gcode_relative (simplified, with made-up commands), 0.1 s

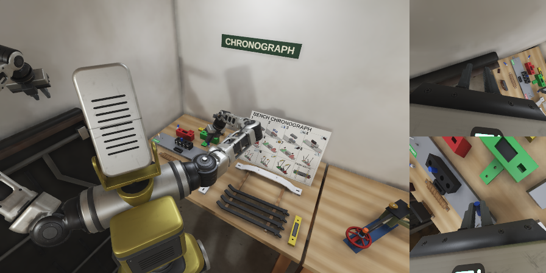R 493 -456 91, 27 35 -90, 4 -94 -35, 13. L 518 236 539, 57 0 -82, 0 -100 0, 26. Base. Camera -395 -17 886, 72 -34 -61, -43 -90 -1

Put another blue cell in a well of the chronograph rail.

T1 G91 G1 X6.9 Y11.8 Z4.2 A0.6 B-7.1 C2.3 S8.7
